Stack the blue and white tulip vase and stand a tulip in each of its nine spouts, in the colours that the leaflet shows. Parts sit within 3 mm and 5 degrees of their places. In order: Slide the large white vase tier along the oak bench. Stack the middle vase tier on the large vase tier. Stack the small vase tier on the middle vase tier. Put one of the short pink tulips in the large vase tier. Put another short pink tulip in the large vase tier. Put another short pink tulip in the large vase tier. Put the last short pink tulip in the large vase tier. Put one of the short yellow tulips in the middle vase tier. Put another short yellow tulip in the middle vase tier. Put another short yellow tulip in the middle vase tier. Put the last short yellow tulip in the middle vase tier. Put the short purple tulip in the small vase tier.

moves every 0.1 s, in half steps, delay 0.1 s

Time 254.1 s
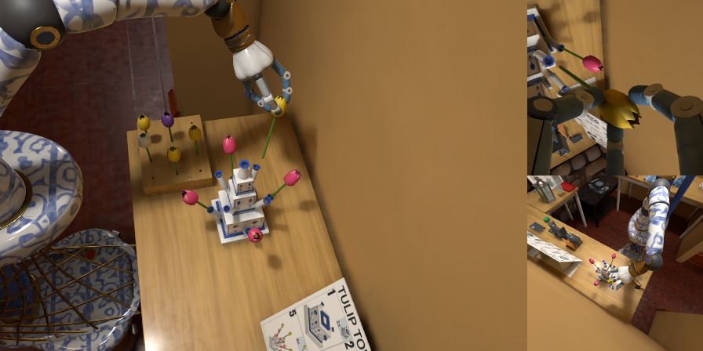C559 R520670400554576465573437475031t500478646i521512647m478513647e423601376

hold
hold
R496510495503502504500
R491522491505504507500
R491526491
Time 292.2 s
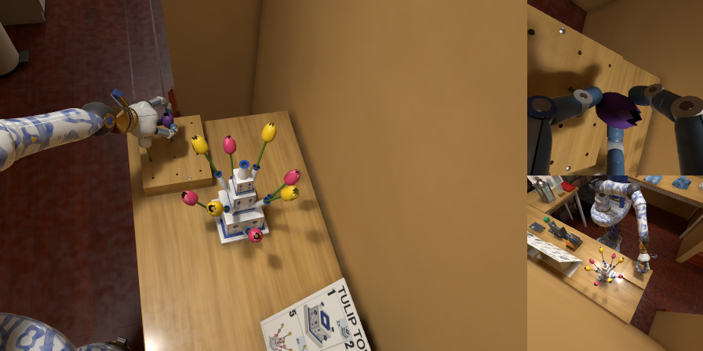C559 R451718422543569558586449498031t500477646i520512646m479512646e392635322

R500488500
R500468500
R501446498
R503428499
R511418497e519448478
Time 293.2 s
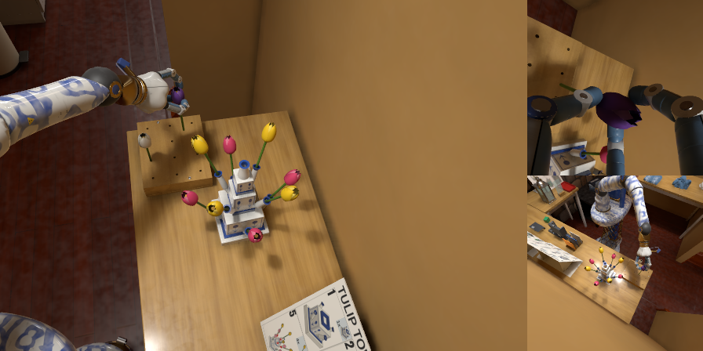C559 R465684418542570558586449498031t500477646i521512646m479513646e404616313

R573424471
R568424462499500502500
R563426452
R558430440
R552432430
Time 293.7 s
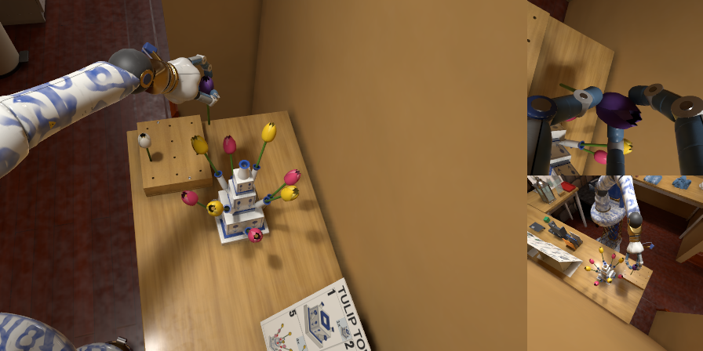C559 R483664406542570558586450499031t500477646i521512646m479513646e415605302

R546436425499500502500
R543438421
R543440421497500501500
R541438420
R541438420
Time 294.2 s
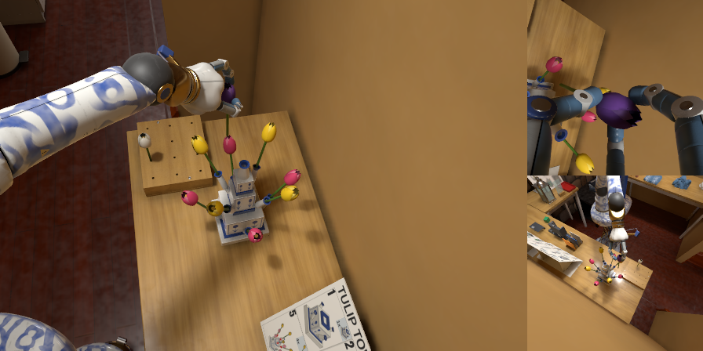C559 R495646384541570558586450499031t500477646i521512646m479513646e419592285

R539446424
R538462430
R530486446
R515514472499500502500
R505524491
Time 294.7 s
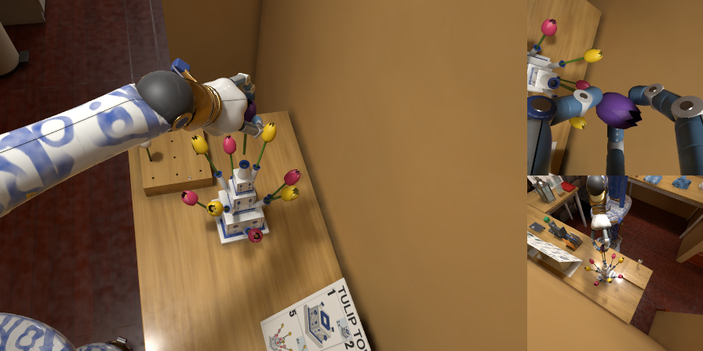C559 R503639368541571558587450500031t500477646i521512646m479513646e421588274

hold
Ri494498498m506495498
hold
R500500500
R499508502498500499500
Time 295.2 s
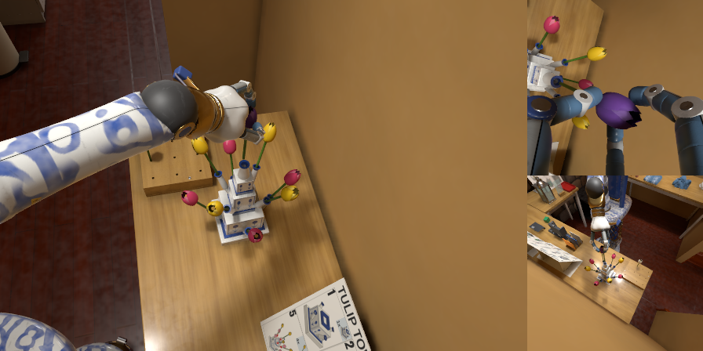C559 R503641368541571558587450500031t500477646i520512646m478512647e421588274

R500520504
R501528507497500501500
R500528504
R499526502
R500526500
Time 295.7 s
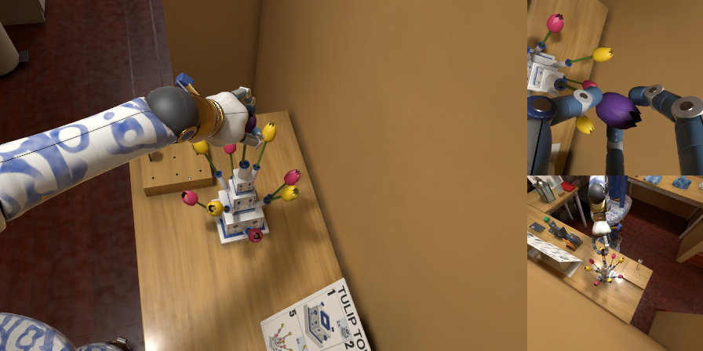C559 R503648369541572556587450501031t500477646i520512646m478512647e422589276

R502530501498500499500
R502534505496500500500
R499534506494500499500i495497498m507497497
R499532506496500500500
R500524504497500501500
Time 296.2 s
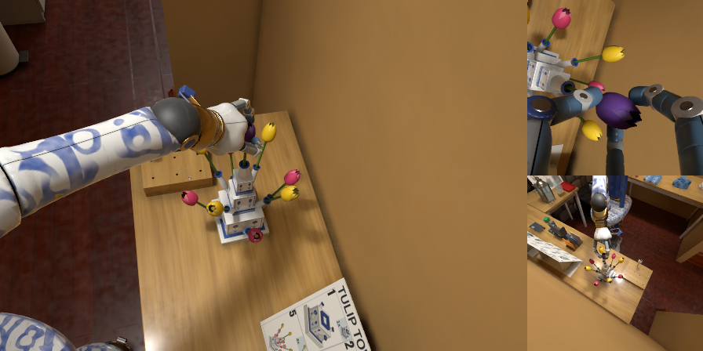C559 R503657370541574554587450502031t500477646i520512646m479513646e423591280

R501512503497500501500
hold
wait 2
R499500497t500502499i497498499m503497499
Rt500501500i499500500m501500500
Rt500499500i501500500m499500500
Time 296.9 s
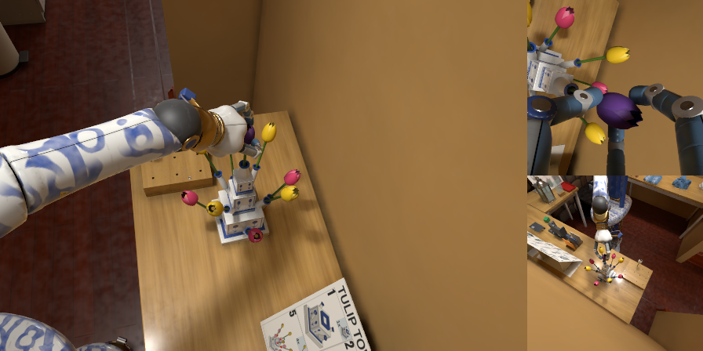C559 R503658370541574553587450503032t500477646i521512646m479513646e423592280

R499498497t500498500i501501500m499501500
R493488492t500497500i502501500m498501500
R487474482t500497500i502502500m498501500
R478462470t500492500i507504500m493503500
R469458460t500487500i511506500m488506500
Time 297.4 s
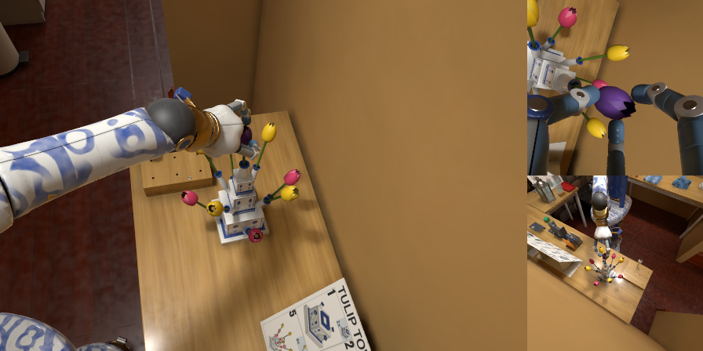C559 R500653366541574553587450503040t500472646i525514647m476515647e420588276

R461460454t500483500i515508500m485508500
R457468449t500482500i516509500m483509500
R457474449t500482500i516510500m483509500
R458476452t500482500i517510500m483509500
R465482460499502502500t500482500i517510500m483509500
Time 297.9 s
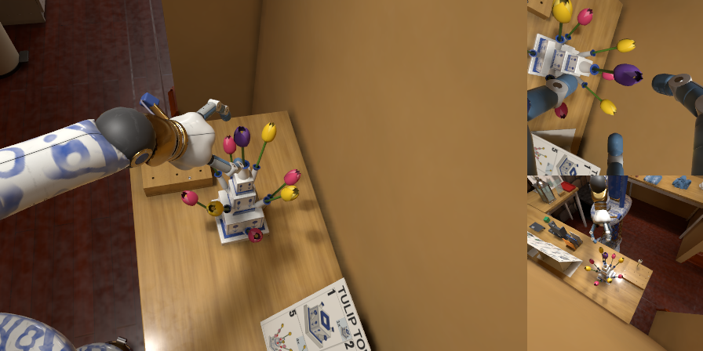C559 R489645353541574553586450503093t500445647i547527647m452528647e409580262

R477488471t500487500
R490494485m494504499
Rt500497500
hold
hold
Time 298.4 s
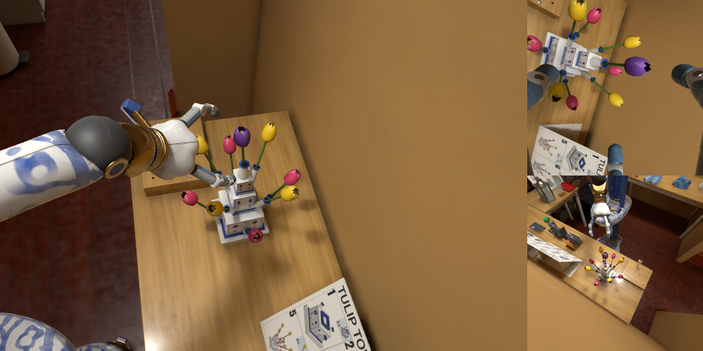C559 R485643349541574553587450502119t500432647i558534647m441534646e406579258

R500498500
hold
hold
hold
hold
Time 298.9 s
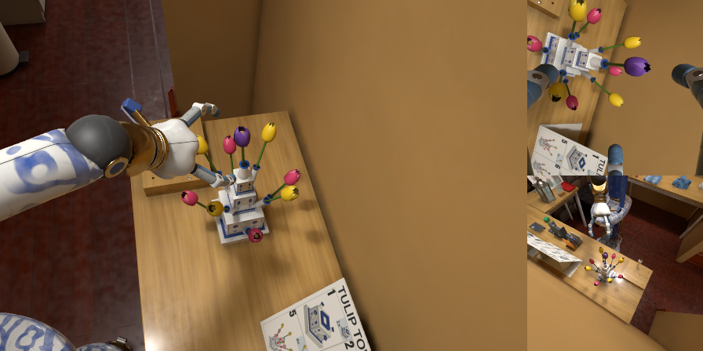C559 R485643349541575553587451502119t500432647i559534647m441534646e406579258

hold
hold
hold
hold
hold
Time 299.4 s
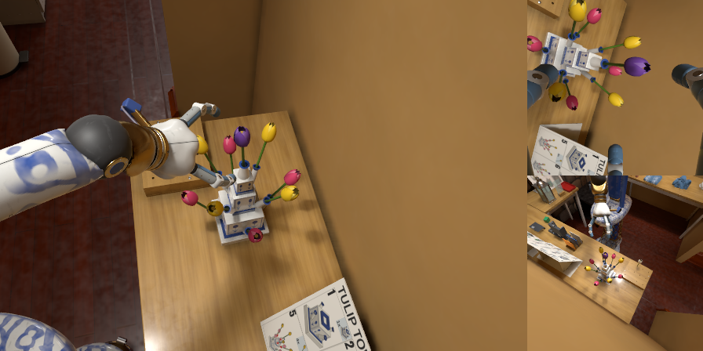C559 R485643349541575553587451502119t500432647i559534647m441534646e406579258

done
